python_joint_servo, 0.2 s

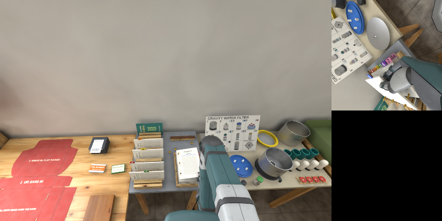R joints -7 97 124 -107 169, 413 36 123, 95 24 21, 25 -13 -96, 1, tips 15 37 124, 21 54 125, 5 54 125. Torso joints 873. Base. Camera 21 185 1028, 71 11 -70, 15 -99 0
arm.servo_j([-0.126, 1.692, 2.170, -1.873, 2.945])
arm.gripper.move(0.001)
arm.move_thumb(0.015, 0.037, 0.124)
arm.move_index(0.021, 0.054, 0.125)
arm.move_middle(0.005, 0.054, 0.125)
torso.move(0.873)
base.move(0.000, 0.000, 0.000)

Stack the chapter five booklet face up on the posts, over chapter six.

arm.servo_j([-0.125, 1.657, 2.213, -1.801, 2.943])
arm.gripper.move(0.000)
arm.move_thumb(0.015, 0.038, 0.124)
